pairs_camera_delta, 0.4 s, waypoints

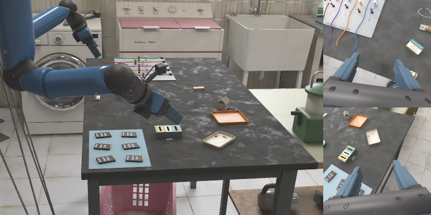R 16 21 1209, 53 41 74, 71 27 -65, 69. L -287 -250 1843, 40 67 63, 30 55 -78, 77. Base. Camera 1531, 4 -92 -39

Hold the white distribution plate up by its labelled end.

R: position x=-20 y=-39 z=+92 rotation rx=-0.7 ry=-18.4 rz=-6.8 grip=-13 | L: position x=+9 y=+30 z=-20 rotation rx=+1.6 ry=+17.4 rz=+19.8 grip=-9 | base forward=+0 left=+0 turn_left=+0.0
